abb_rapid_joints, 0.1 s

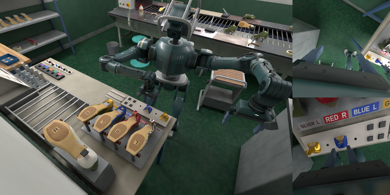R joints 94 29 -90 117 94 -90 99, 361 -64 906, 1 0 -100, -20 -98 0, 34. L joints 133 38 -128 52 121 -103 6, 535 393 1127, 0 0 -100, 0 -100 0, 110. Torso joints 318. Base. Camera 970 127 1620, -65 -22 -72, -35 94 3
T_ROB_R: MoveAbsJ [94.2,29.2,-90.4,117.2,93.7,-90.0,99.2], vmax, fine, tool0;
T_ROB_R: g_MoveTo 34.0;
T_ROB_L: MoveAbsJ [132.6,38.2,-127.9,52.1,120.6,-103.3,6.5], vmax, fine, tool0;
T_ROB_L: g_MoveTo 110.0;
Set_torso [318.3];
Set_base [0.0,0.0,0.0];

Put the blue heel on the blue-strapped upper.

T_ROB_R: MoveAbsJ [92.9,29.1,-91.4,117.1,92.0,-89.1,99.2], vmax, fine, tool0;
Set_base [-0.1,-0.1,0.0];
